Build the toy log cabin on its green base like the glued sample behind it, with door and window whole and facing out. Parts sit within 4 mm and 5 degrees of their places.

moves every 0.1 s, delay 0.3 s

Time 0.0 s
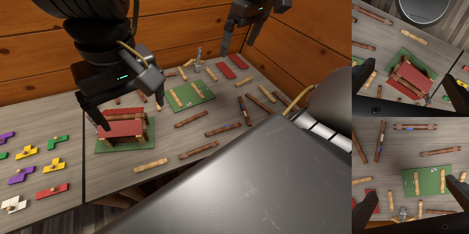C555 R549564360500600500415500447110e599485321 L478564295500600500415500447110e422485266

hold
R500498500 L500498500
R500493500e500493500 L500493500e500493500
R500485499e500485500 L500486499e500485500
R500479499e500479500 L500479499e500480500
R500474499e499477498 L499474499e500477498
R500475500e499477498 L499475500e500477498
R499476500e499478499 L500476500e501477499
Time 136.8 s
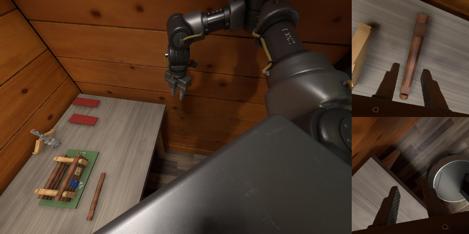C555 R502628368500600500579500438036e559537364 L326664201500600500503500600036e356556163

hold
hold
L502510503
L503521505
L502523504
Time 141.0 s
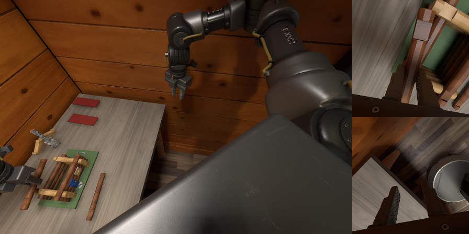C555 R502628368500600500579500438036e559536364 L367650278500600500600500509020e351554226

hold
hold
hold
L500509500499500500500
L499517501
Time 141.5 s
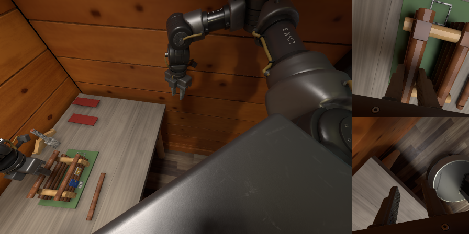C555 R502628368500600500579500438036e559536364 L370650286500600501600500491020e353553234

L499516501
L499509501
L500505500
L501504499
L501503499
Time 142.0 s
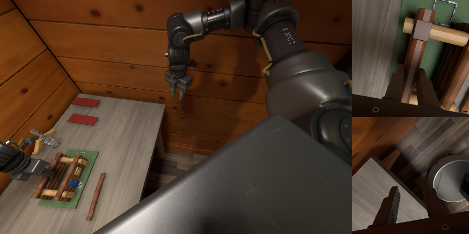C555 R502628368500600500579500438036e559536364 L370656286500600500600500491020e354557235

L500503500
hold
hold
L500501500500500500515
hold
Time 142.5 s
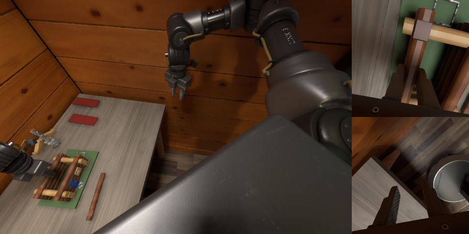C555 R502628368500600500579500438036e559536364 L370658286500600500600500491020e354558236

hold
hold
L500498500
L500491500e500490502
L498484498e498487497
L491476490
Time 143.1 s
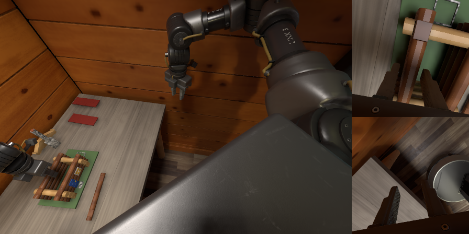C555 R502628368500600500579500438036e559536364 L370658286500600500600500491035e354558235

L482473477499499500500
L474476466500496500500
L470485458500492500500
L471491454500487500500
L472493451500482500500
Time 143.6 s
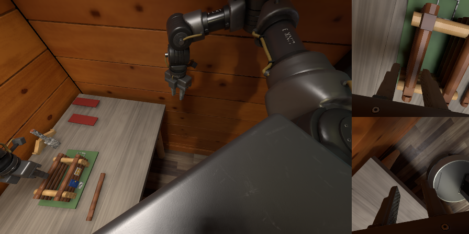C555 R502628368500600500579500438036e558536364 L366649281500600500600500492035e352552229

L474495450500480500500
L475497450500480500500
L477498450499481500500e502498451
L478499449499481500500
L480500449500481500500
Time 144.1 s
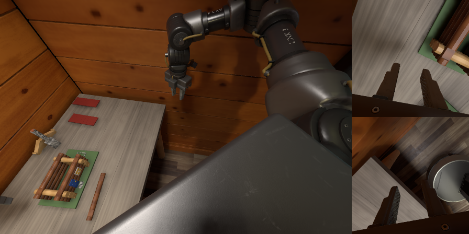C555 R502628368500600500579500438036e559536364 L351644257500600500598500518035e348550202

L482502448500481501500
L483502447500481501500
L484503446499480500500
L485505447499481500500
L487507447500481500500
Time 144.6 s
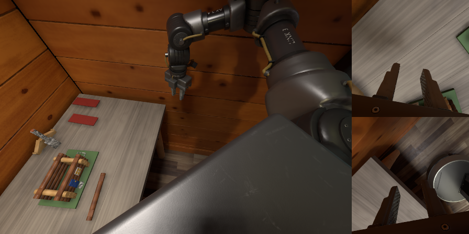C555 R502628368500600500579500438036e559536364 L339643230500600500586500551035e351551175

L489509447500481500500
L491511446500480500500
L493514447500480501500e520507470
L495518450500481501500e520508473
L497520459500482500500
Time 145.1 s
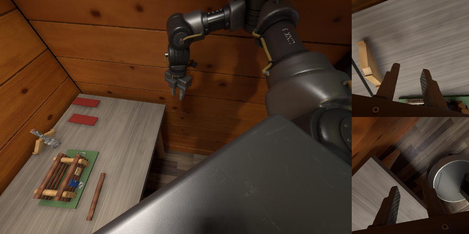C555 R502628368500600500579500438036e559536364 L332646201500600500562500578035e361554153

L499521470499483500500
L499518482499488500500
L499512491500492500500
L499506496
hold
